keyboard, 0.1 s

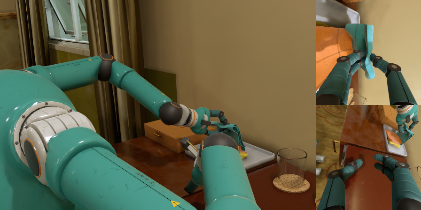R 78 409 808, -7 61 79, 74 -50 46, 27, tips 0 -23 146, 12 21 147, -12 22 146. L 200 409 1177, 78 40 48, 34 -92 21, 0, tips 0 9 147, 12 -8 148, -12 -8 148. Base. Camera 520, -2 26 97, 100 7 0

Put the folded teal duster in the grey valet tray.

L> a3 f3 s2 k1 j1 x1
